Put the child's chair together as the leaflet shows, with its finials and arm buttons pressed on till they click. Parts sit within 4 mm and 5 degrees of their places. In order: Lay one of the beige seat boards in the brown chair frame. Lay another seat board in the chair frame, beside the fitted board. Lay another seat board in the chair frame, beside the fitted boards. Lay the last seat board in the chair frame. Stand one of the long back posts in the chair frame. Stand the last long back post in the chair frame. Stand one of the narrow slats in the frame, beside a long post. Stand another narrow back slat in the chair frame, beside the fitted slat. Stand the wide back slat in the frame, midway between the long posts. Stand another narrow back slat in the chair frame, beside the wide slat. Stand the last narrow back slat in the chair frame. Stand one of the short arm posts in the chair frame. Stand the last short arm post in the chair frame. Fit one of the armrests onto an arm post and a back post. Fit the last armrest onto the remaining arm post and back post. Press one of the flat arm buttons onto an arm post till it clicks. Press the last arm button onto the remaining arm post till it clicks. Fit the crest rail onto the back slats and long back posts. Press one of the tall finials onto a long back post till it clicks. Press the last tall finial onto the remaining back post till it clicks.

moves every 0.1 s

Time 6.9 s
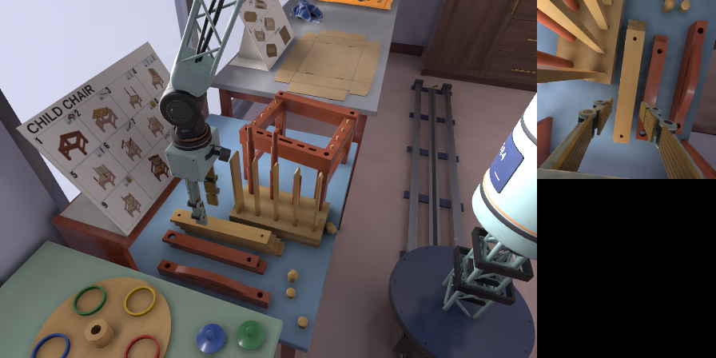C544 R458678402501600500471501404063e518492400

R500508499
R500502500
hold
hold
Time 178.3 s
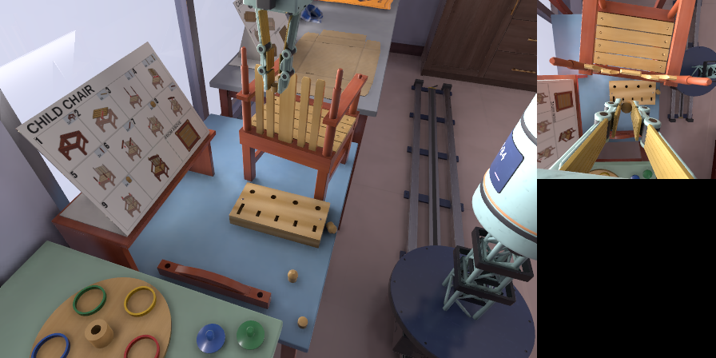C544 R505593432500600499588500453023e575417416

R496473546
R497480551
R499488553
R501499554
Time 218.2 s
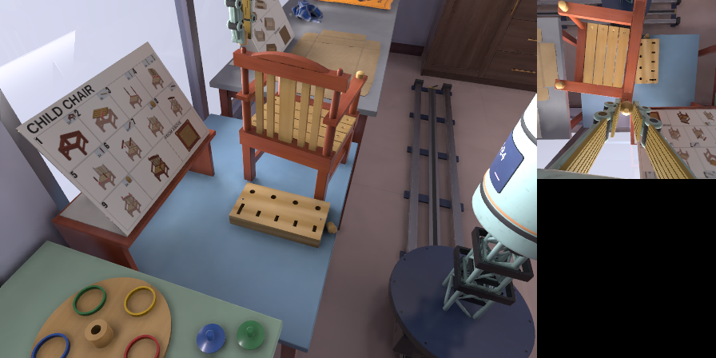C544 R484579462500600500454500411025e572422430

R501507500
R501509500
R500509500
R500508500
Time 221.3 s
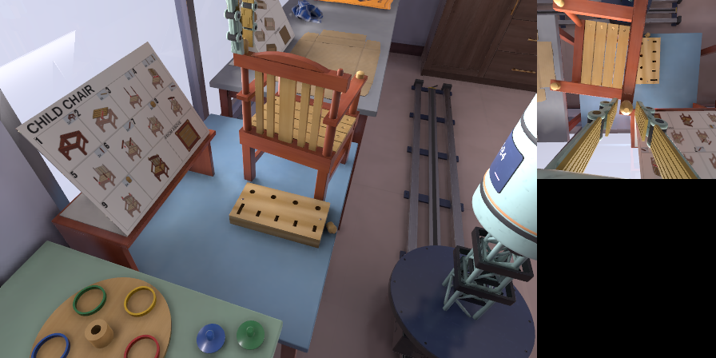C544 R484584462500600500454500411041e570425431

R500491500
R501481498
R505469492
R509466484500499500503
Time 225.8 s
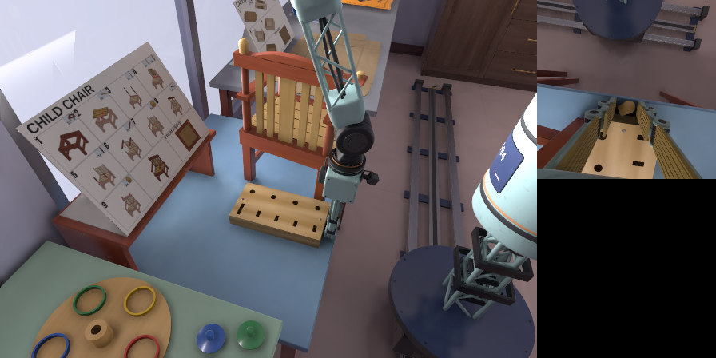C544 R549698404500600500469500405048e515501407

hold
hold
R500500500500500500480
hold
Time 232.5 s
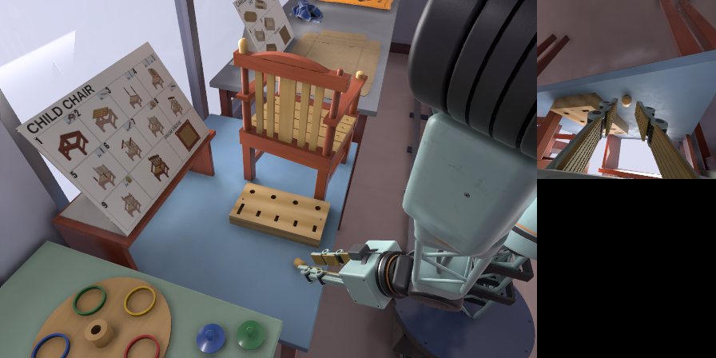C544 R530691365448569550430500428041e542521299

hold
R500500501
hold
R500501501
hold
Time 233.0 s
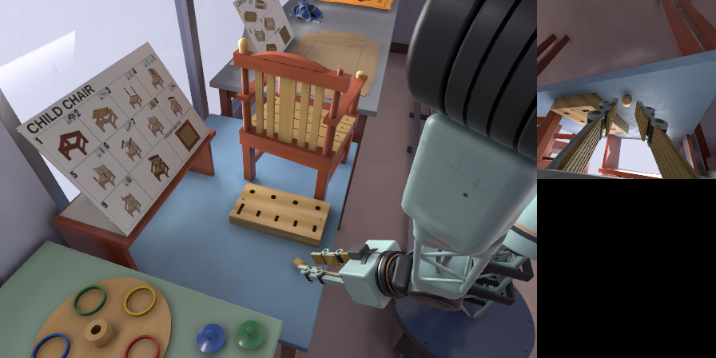C544 R530691366448569550430500428041e542521299

hold
hold
R497503502
R495507504500501500500
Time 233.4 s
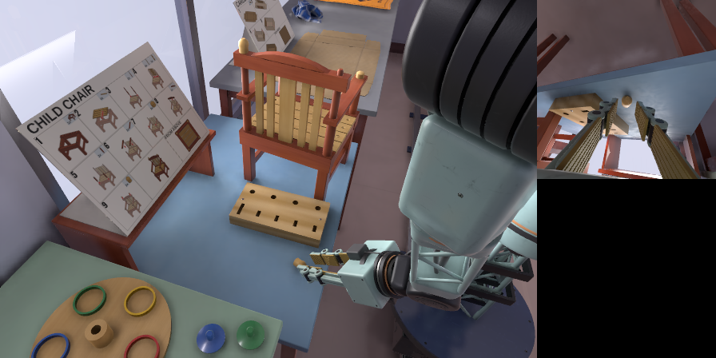C544 R529692366448569550430500428041e541522300

R494509506
R494509505
R494508505
R494508506
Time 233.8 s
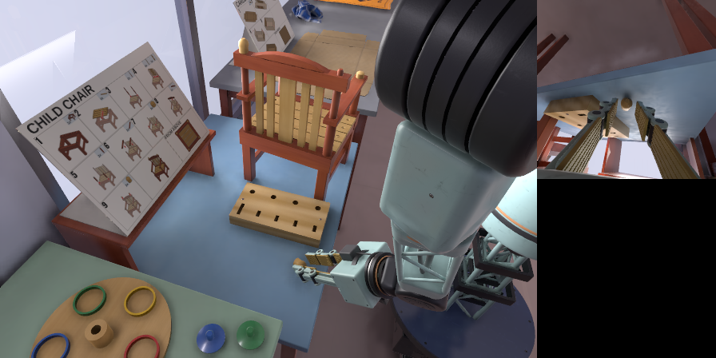C544 R527696369449569551430500429041e539526303

R495507506
R495507505
hold
hold
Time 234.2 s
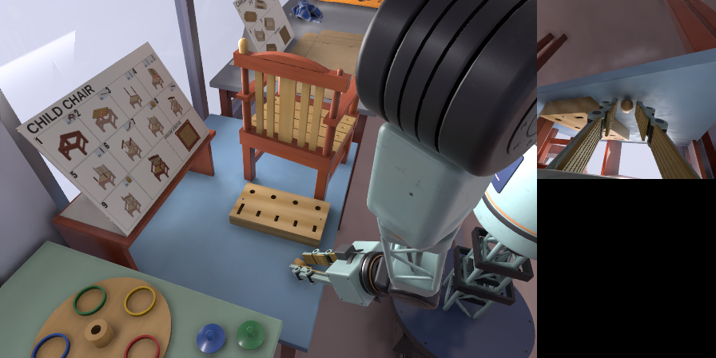C544 R525698370449569551430500429041e536528306

hold
R499500500500500500475
hold
R500500500
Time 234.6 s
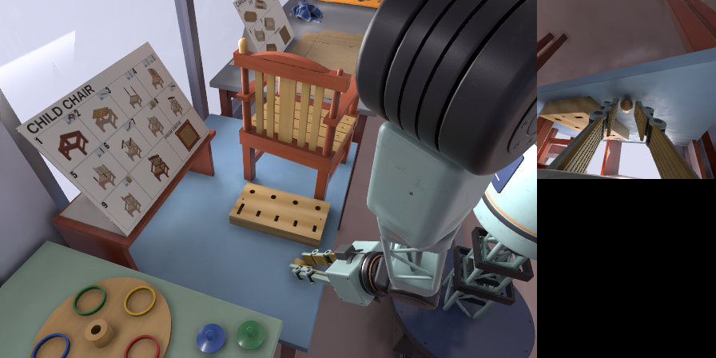C544 R525698370449569551430500429030e536528306

hold
hold
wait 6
R500500499
hold
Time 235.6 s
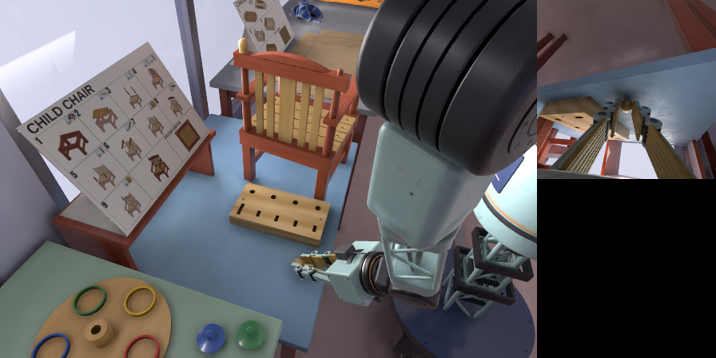C544 R525698370449569551430500429026e536528306

hold
hold
R500492500
R501483501
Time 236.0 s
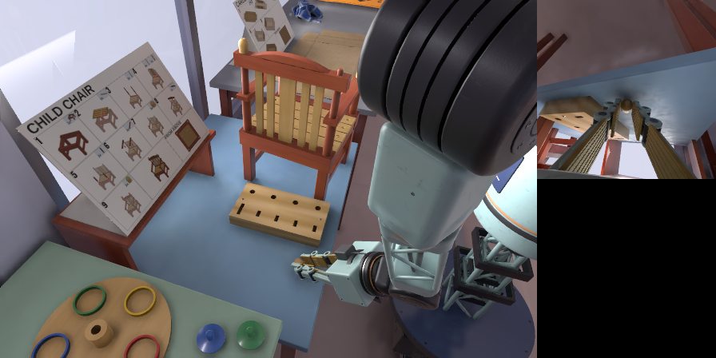C544 R525697370448569551430500429026e536527306

R508475502497502497500
R514470505495506494500
R515463510492509492500
R513460515491512491500
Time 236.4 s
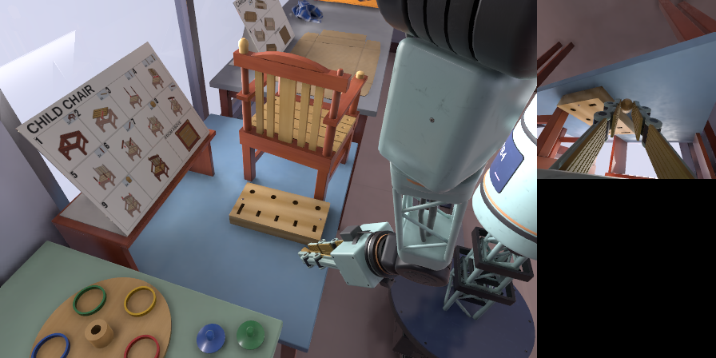C544 R529686371454574549427499432026e537508312

R511458520489513491500
R509458521489514492500
R507458521488515493500
R505458519487515494500
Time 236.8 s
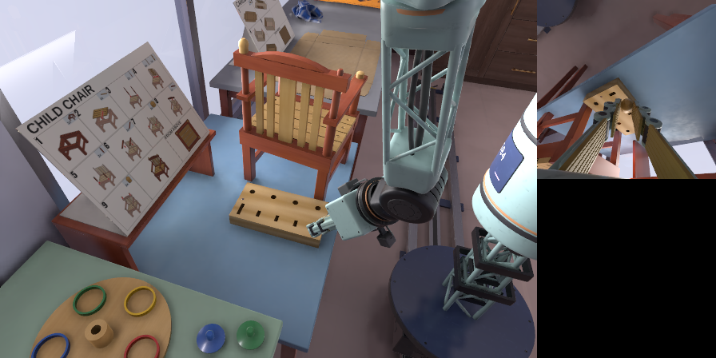C544 R534666380472586542414497449026e537477335

R503458519486514495500
R501459517486513495500
R500458516485513496500
R499458515485513497500
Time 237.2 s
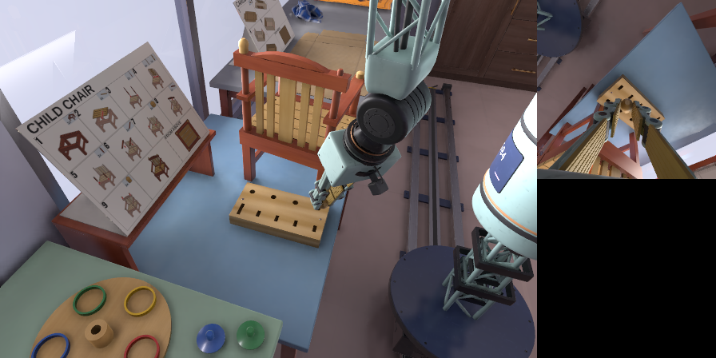C544 R534648388484595528406494468026e544450363

R497457515484513499500
R496457514484512499500
R495456515484512499500
R494456515483511500500
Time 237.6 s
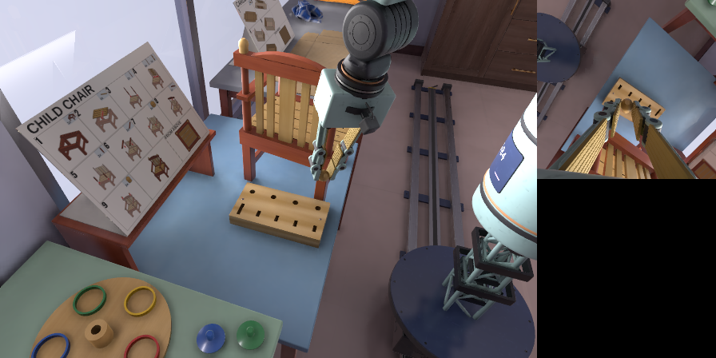C544 R533629394489599509401490487026e559429387

R494455516483511501500
R494453518482510501500
R496451520482510501500
R496451523482510502500
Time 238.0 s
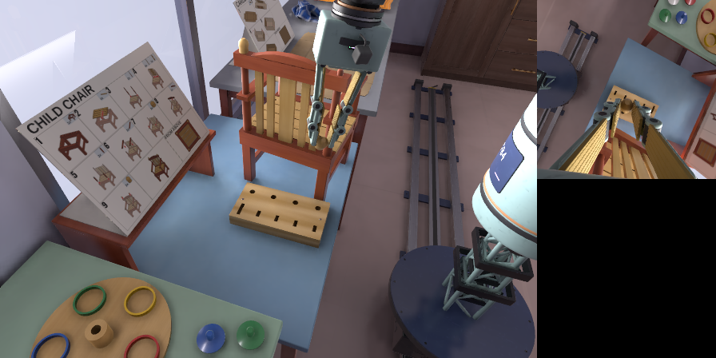C544 R531609401487598487401487506026e578414407

R499453525483510502500
R500455526483509502500
R503459527484508501500
R506462529485508502500
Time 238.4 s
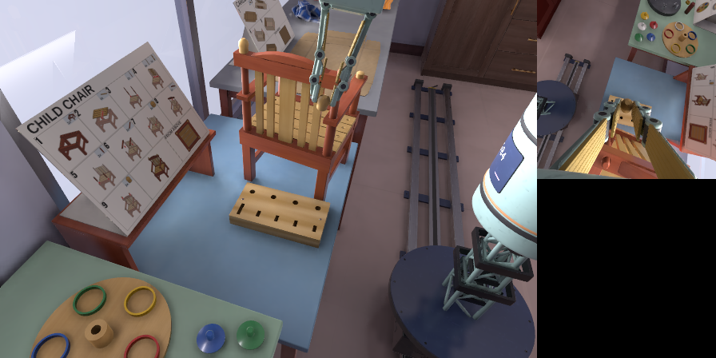C544 R531592411481593469403487521026e596405423

R509466531486508502500
R511471534486509501500
R513476535486509500500
R516486533488508499500
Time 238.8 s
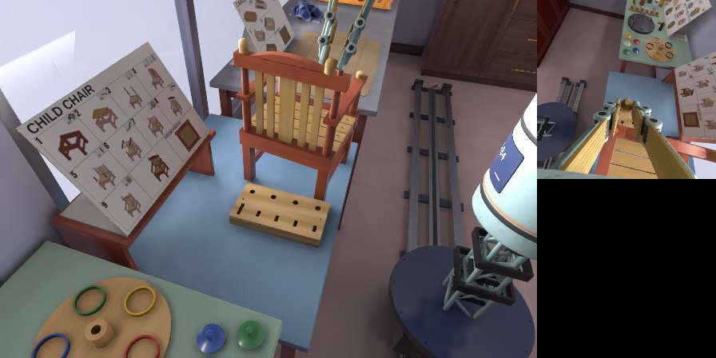C544 R536577426473584453408491537026e608403436

R518496530490508498500
R515506520492506497500
R511511509495503496500
R505509502
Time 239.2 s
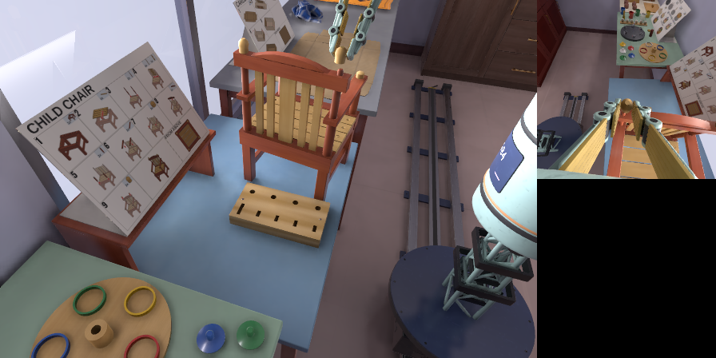C544 R543578435470578445411499546026e609406447

R502504500
hold
hold
R500503500
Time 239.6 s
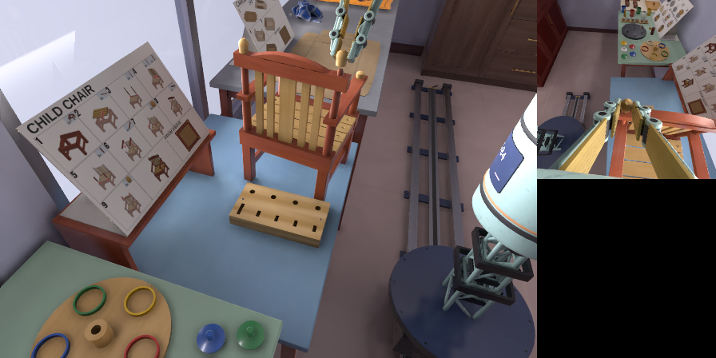C544 R543579435472579446411500546026e608406447

R501506501
R501509501
R501509501
R500508500
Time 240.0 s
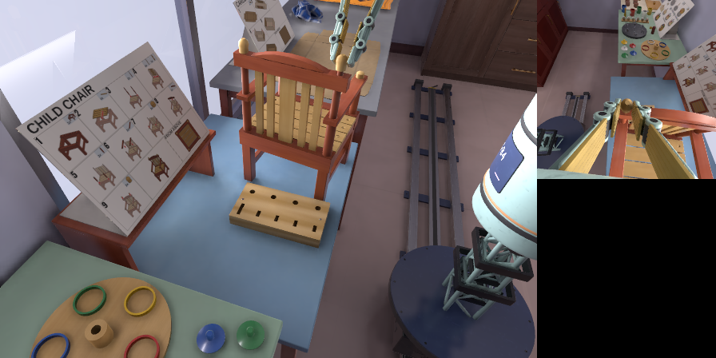C544 R544582435472579445411500546026e606408450

R500507500
R500507500
R500506500
R500506500
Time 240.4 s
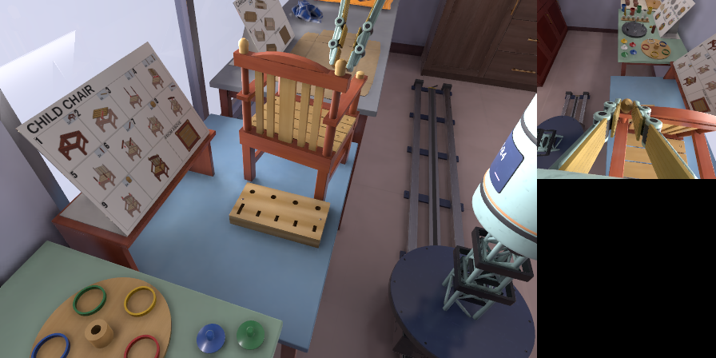C544 R544584435471579445411500546026e604410451

R500508500
hold
hold
hold
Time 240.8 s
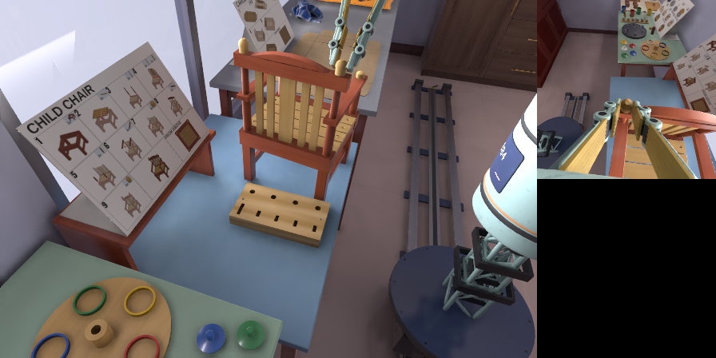C544 R544584436471578444411500546026e604410453

R500504500
R499501500
R499498499
R500496499
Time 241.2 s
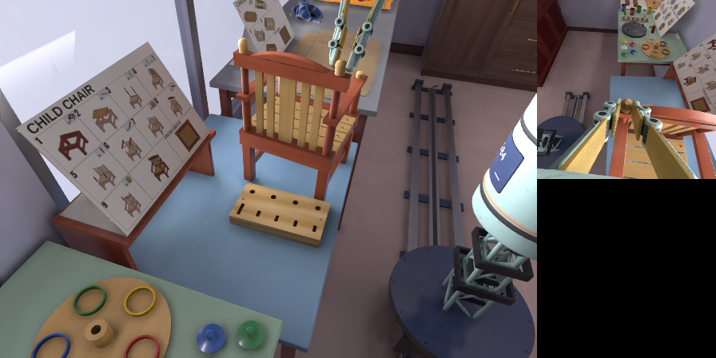C544 R544584436472579445411500546026e604410451

R501495500
hold
hold
hold
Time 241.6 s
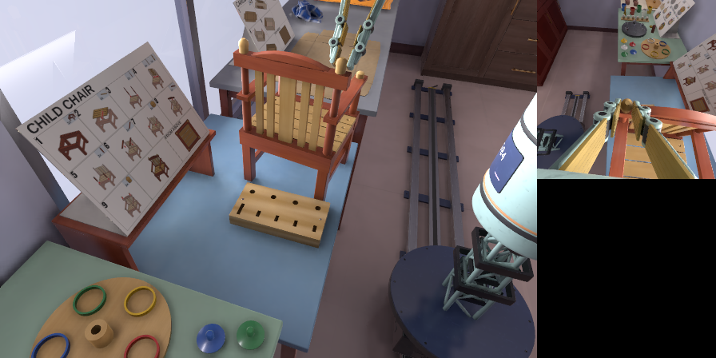C544 R544583435472579446411500546026e605409450

hold
R500502500
R500504500
R500504500
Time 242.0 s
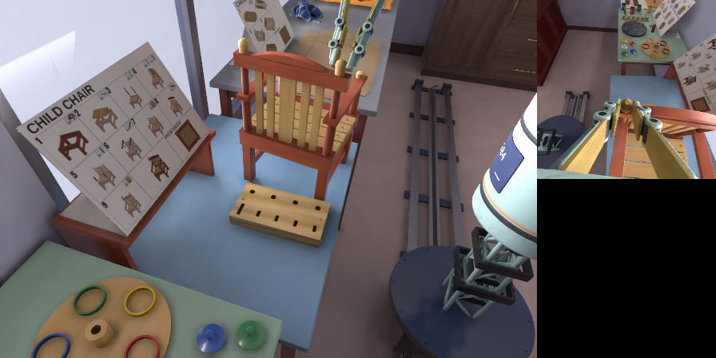C544 R544584435472579445411500546026e604409451

R500501500500500500511
hold
hold
hold
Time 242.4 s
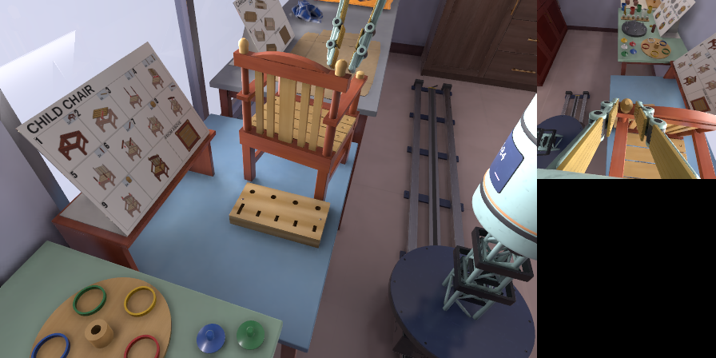C544 R544585435472579446411500546037e604410451

hold
hold
R501494502
R502487504500500500505
R503478506
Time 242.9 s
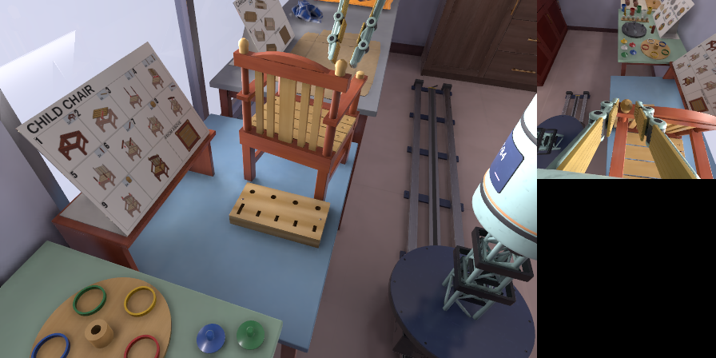C544 R544581436472579446411500546037e606408450

R503472507500500500517
R504466506
R503464505499500500516
R502464505
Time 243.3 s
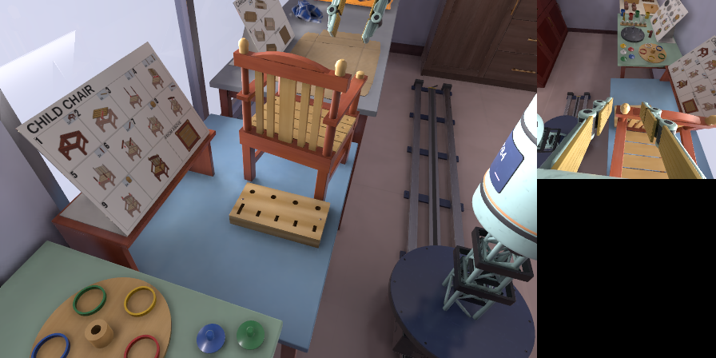C544 R546566439471579446412499547066e617401443

R502467505499499499507
R502474504
R501483502
R500492501
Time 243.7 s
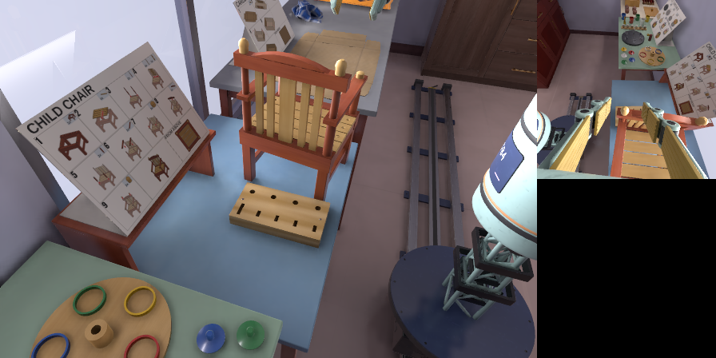C544 R547556441472579446411500546070e625397437

R499497501
hold
hold
hold
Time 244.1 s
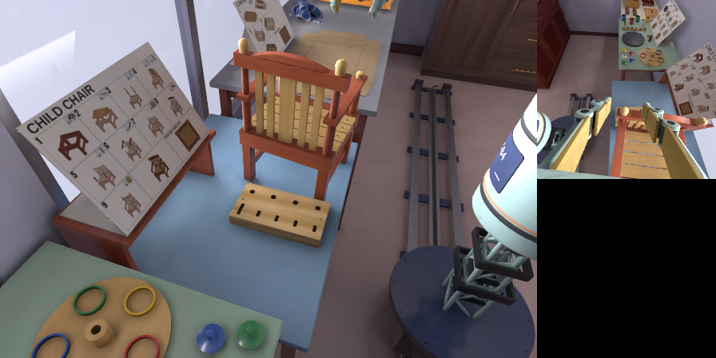C544 R546556441472579445411500546070e625397437

hold
hold
hold
hold
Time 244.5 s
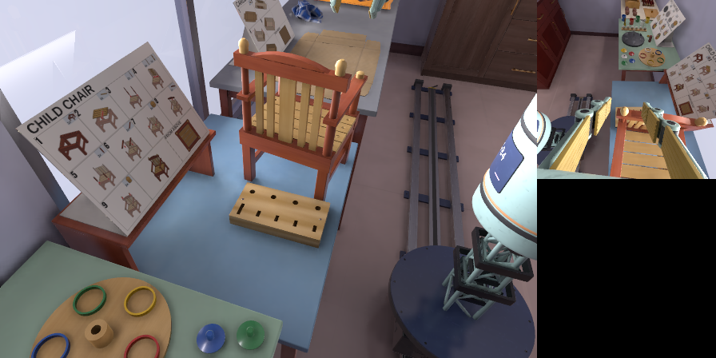C544 R546556441472579445411500546070e625397437

hold
hold
hold
hold
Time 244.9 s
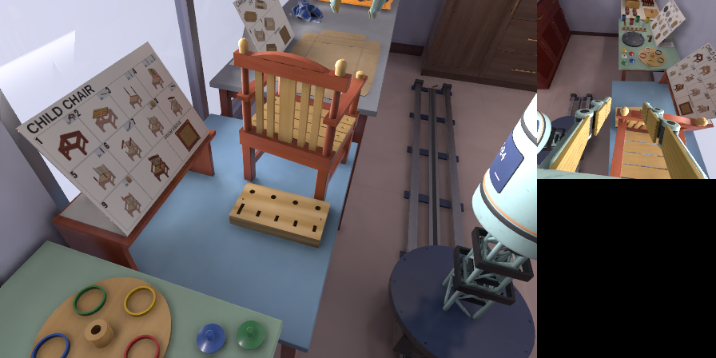C544 R546556441472579445411500546070e625397438

done
